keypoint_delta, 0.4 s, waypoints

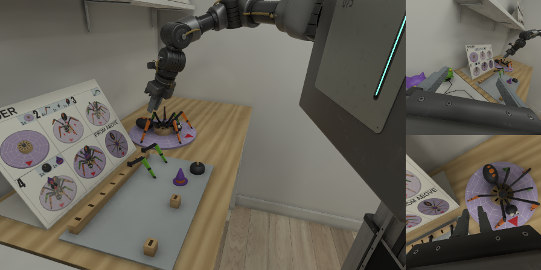R -173 322 870, -37 90 22, 50 -1 86, 20. L -223 179 86, -45 15 88, 89 4 44, 110. Base. Camera 485, 2 44 90, 100 -5 0

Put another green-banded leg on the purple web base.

R530523407472484482456484489 L500500500 B500500500
